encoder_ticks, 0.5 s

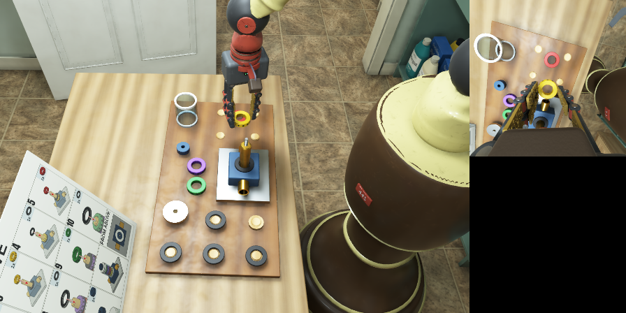R joints 30 8 27 108 0 37 68, 445 -240 107, 0 0 -100, -99 15 0, 43. Torso joints 260. Camera 777 374 864, -28 -53 -80, -91 42 4
2393,2144,2350,3278,2052,2469,2824,43,260

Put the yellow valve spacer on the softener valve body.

2329,2078,2298,3279,2051,2590,2662,34,260
